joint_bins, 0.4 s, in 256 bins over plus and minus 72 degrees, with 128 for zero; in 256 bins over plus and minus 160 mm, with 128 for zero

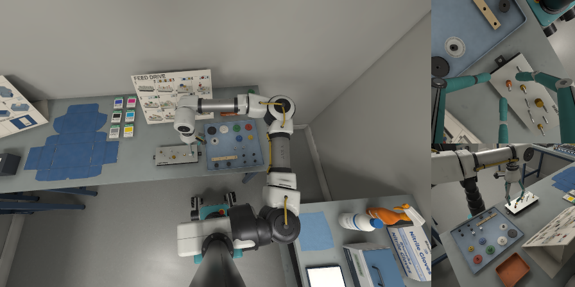R joints 102 17 -95 100 -84 86 150, 442 71 906, 0 1 -100, -37 93 1, 50, tips 0 -31 200, 27 16 200, -27 16 200. Torso joints 289. Base. Camera 109 -10 1788, 36 -4 -93, -12 -99 0

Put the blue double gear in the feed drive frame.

127 151 128 137 126 130 96 73 128 128 128 128 128 128 128 128 128 128 128 128 128
